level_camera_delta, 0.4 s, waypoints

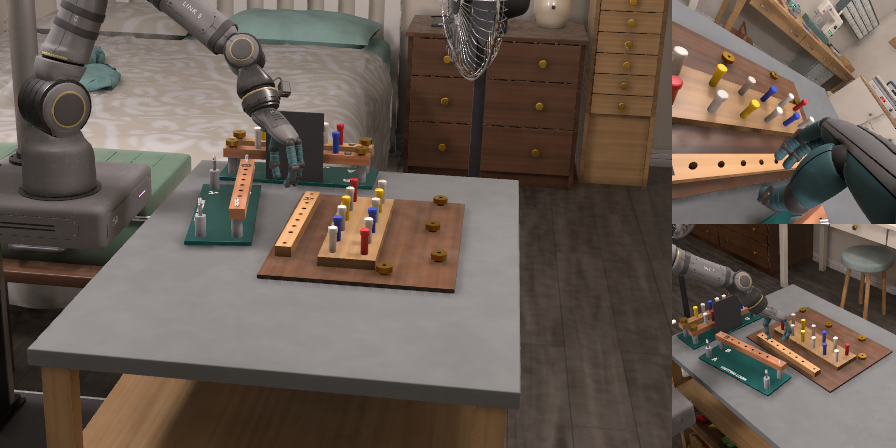R -75 570 1800, -1 100 0, 59 0 -81, 32, tips 12 17 105, 18 62 106, 3 61 106. Base. Camera 662, 1 34 94, 100 -2 0

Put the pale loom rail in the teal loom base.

R517499488501442500501t500499500i500500500m500500500 B500500500
